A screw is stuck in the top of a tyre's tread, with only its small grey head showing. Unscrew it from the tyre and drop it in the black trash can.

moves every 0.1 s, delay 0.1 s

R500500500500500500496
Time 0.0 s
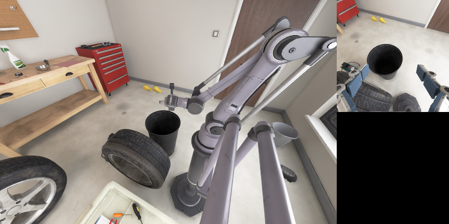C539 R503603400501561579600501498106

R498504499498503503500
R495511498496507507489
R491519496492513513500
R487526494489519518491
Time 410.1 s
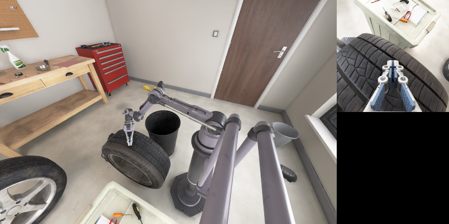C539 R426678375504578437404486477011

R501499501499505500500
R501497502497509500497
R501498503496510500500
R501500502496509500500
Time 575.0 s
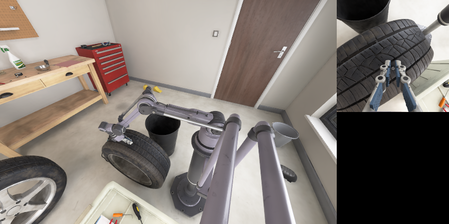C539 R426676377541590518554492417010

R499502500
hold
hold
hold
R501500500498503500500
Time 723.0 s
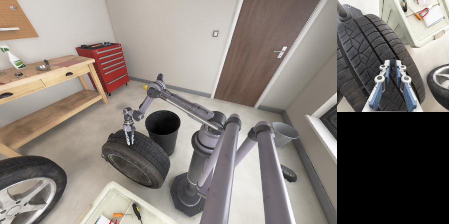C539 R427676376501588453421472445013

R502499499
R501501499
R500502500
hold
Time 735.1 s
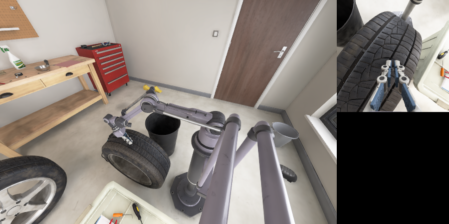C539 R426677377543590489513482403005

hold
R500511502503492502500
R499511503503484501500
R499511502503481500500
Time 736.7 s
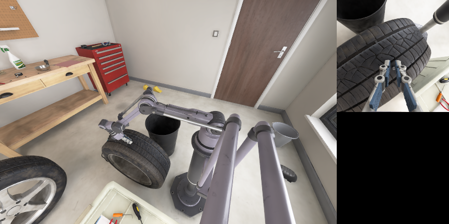C539 R425675377543590511550486415013

R503499500498518501500
R502500499498517501500
R501501500498510501500
R500502500499504500500
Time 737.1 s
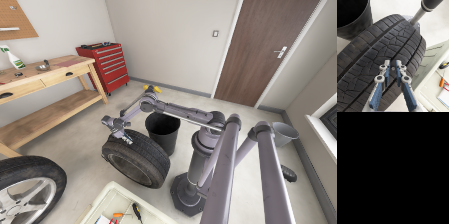C539 R426675377542591498529484405013

hold
hold
hold
R500500500500499500496
hold
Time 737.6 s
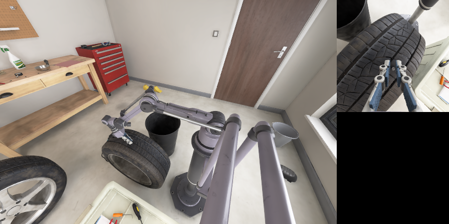C539 R426675377543590497527484405013

hold
hold
R500500500500503500500
R501501500499509501500
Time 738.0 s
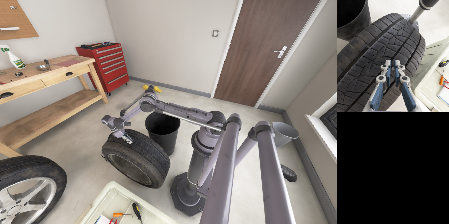C539 R426675377543590497528484405008

R502501500499513501500
R502500501499514500500
R501500500499511500500
R499501499
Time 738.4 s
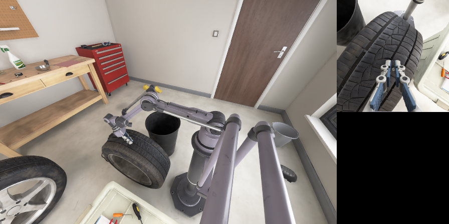C539 R427676377541591490514483402008

hold
R500500499
hold
hold
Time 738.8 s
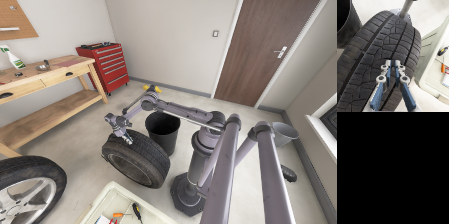C539 R426676377540591487507483402008

hold
R500500501
R500500502
R500500501
R499500499
hold
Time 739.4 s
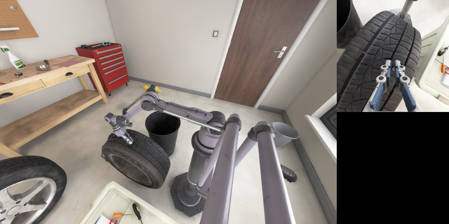C539 R426676377540591487507482402008

hold
hold
R501500501
hold
hold
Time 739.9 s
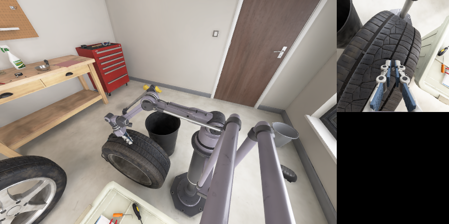C539 R426676377540591487507482402008

R500500499
hold
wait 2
R500500501
hold
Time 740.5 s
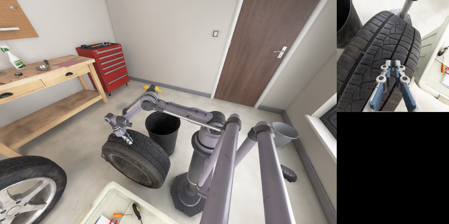C539 R426676377540591487507482402008

hold
R499501499
hold
hold
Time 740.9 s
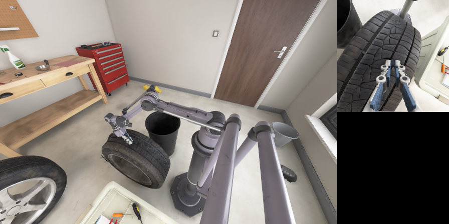C539 R426676377540591487507482402008

hold
R501499501
hold
hold
R500500499
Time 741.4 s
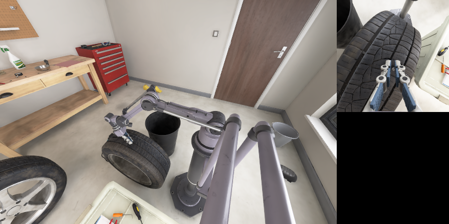C539 R426676377540591487507482402008

hold
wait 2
R499501500
R499502500
R500502500
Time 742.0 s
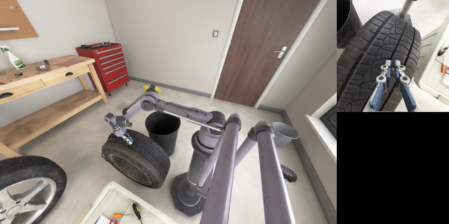C539 R426676377540591487507482402008

R500502500
R500503501
R499503502
R498504502
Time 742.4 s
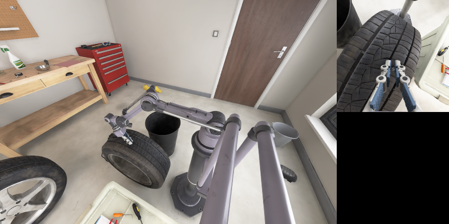C539 R426676377540590487507482402008

R498505502
hold
hold
hold
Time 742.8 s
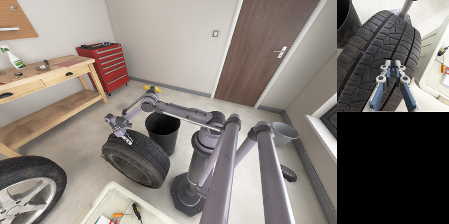C539 R426677377541590486507482402009

hold
R499499501501501501504
R499497500
R499497499
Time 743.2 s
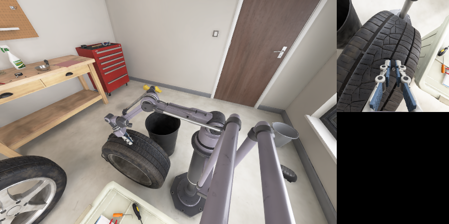C539 R426677377541590486507482402013

R499498499500500501496
hold
hold
hold
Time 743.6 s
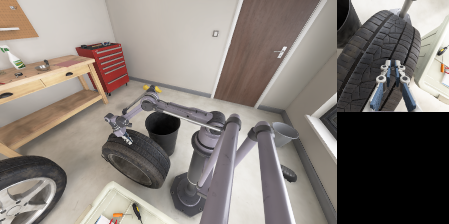C539 R426676377540591486507482402008

hold
R500500502
hold
R500501500
hold
R500501499
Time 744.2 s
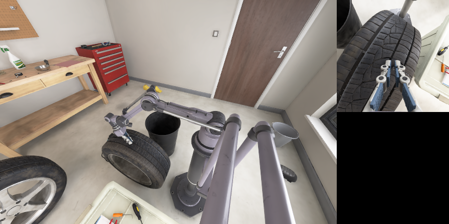C539 R426676377540591486507482402008

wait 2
R501500499
R502500500
R501501499
hold
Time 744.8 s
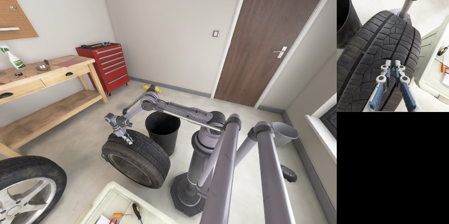C539 R427676377540591486507482402008

hold
R500500499
hold
hold
R500499502
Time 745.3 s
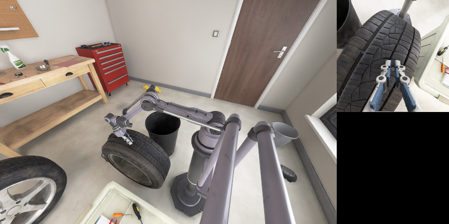C539 R427676377540591486507482402008

hold
hold
R500500499
hold
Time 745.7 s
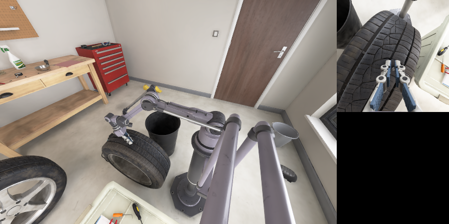C539 R427676377540591486507482402008

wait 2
R500500501
R500499502
R500500501
R500501499
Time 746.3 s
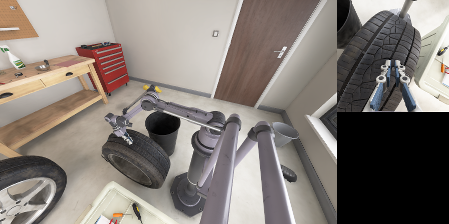C539 R427676377540591486507482402008

hold
hold
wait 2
R499501500
R499503501
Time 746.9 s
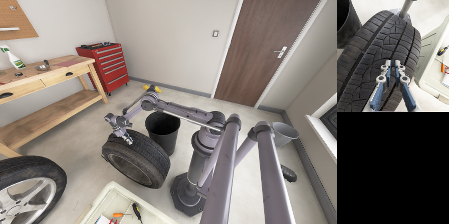C539 R427676377540591486507482402008

R499504501
R498505501
R498506501
hold
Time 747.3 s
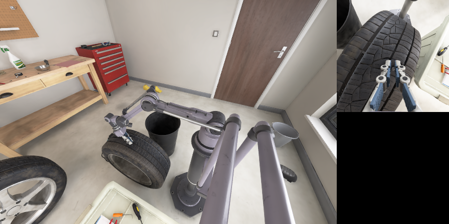C539 R426676377541590486507482402008

hold
R500502500501500501505
R500499500
R500498499
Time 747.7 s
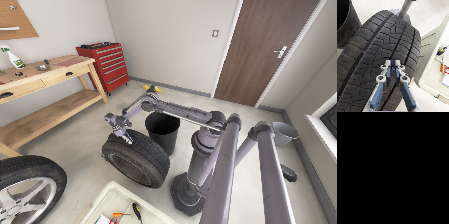C539 R426676377541590486507482402011

R500498499500500500495
hold
hold
hold
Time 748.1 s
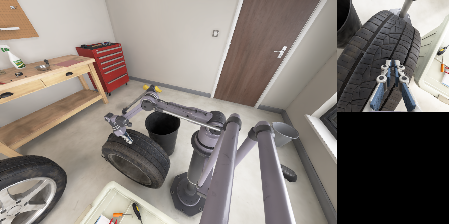C539 R426676377540590486507482402007

hold
R500500501
R501500501
R501500500
R500500499
hold
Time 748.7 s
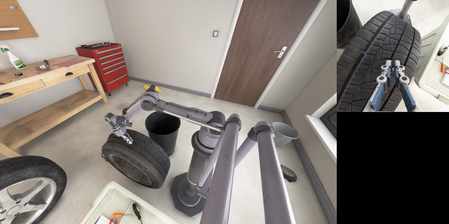C539 R426676377540591486507482402007

R500501499
hold
hold
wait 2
R499501500
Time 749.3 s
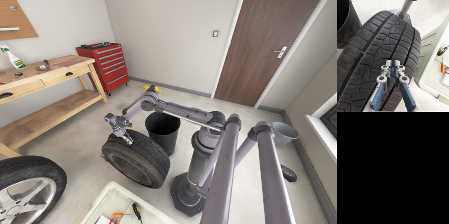C539 R426676377540590486507482402006

R499502501
R499503501
R499504501
R499505501
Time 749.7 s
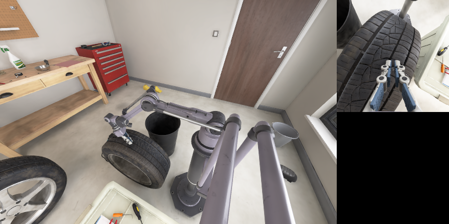C539 R426676377541590486507482402007

R498506502
hold
hold
hold
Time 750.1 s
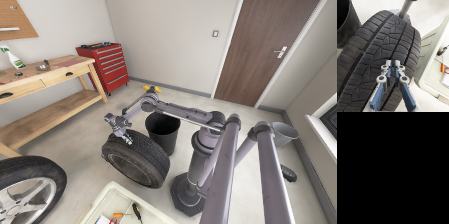C539 R426676377541590486507481402007

R500507501
R500508501501500501493
R499509501
R498510501
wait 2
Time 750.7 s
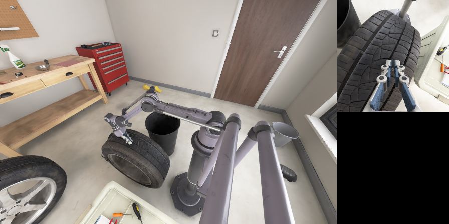C539 R426677377541590486507481402006

hold
R498507501
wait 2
R498504501501500502510
R499501500501500502507
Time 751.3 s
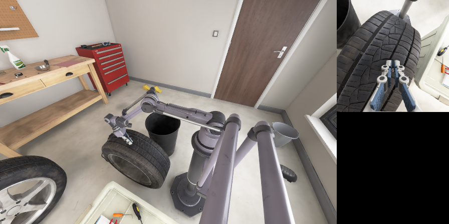C539 R426677377542590486507481402005

R499498500
R500494499
R502494501
R503497501
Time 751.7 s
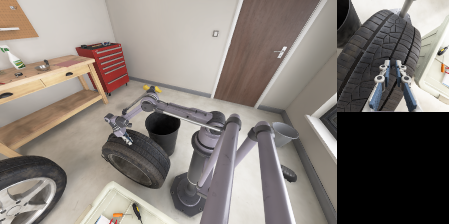C539 R426676377540590486507482402013

R502500501
R501502500
R500502500
hold
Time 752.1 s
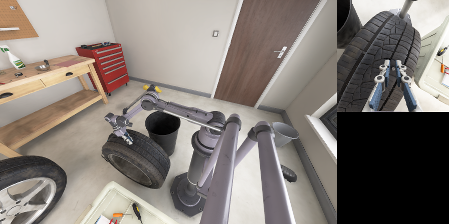C539 R427676377540591486507482402013

hold
R500500500500500500496
hold
hold
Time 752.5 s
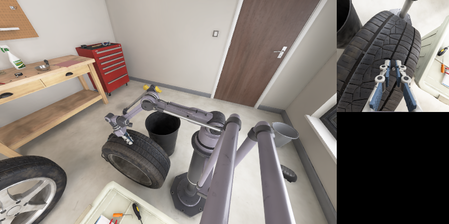C539 R427676377540591486507482402008

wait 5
R500500499
hold
hold
hold
R500501500
R500502500
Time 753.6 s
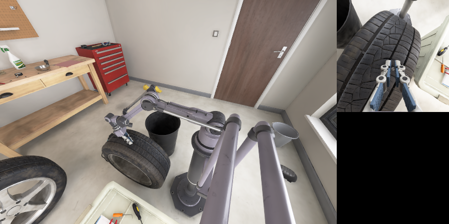C539 R427676377540591486507482402008

R500502500
R499502500
R499502501
R499503502
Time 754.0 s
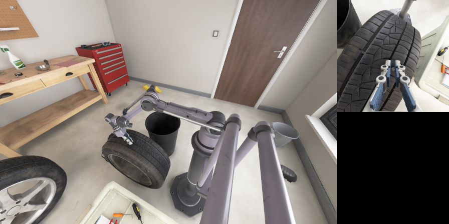C539 R427677377540591486507482402008

R499504502
R498505502
hold
hold
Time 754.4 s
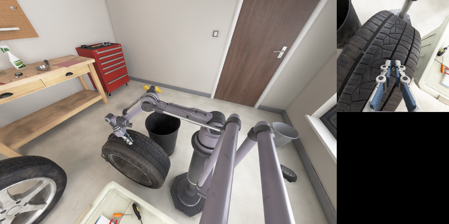C539 R426677377541590486507481402009

hold
hold
hold
hold
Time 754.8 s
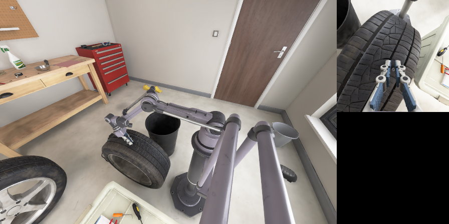C539 R427677377541590485507481402009

R499499501501500501504
R499496500
R499496500
R500498499501500501495
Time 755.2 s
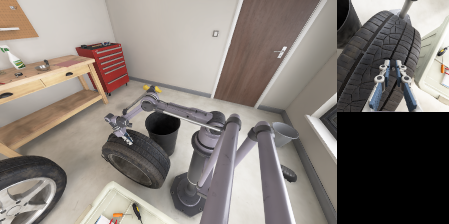C539 R427677377541590486507482402013

hold
hold
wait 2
R500500501
R501500502
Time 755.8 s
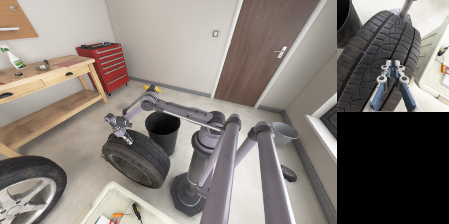C539 R427676377540591487507483402006

hold
R500500499
R499500499
hold
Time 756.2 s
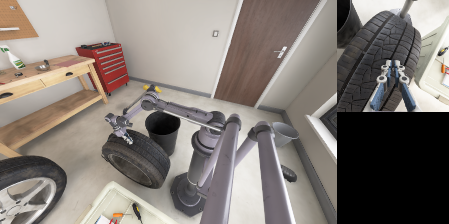C539 R427676377540591487507483402006

hold
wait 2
R501500501
R501500500
R500501499
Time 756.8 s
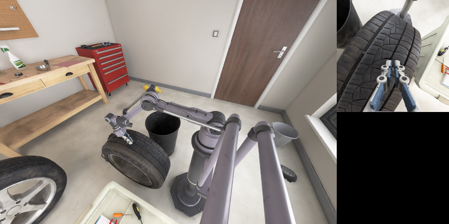C539 R427676377540591487507483402006

hold
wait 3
R500502500
R499503501
R499504501
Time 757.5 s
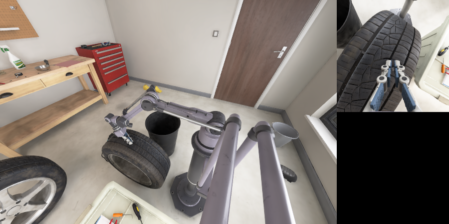C539 R427677377540591487507483402006

R499505502
R498505502
hold
hold
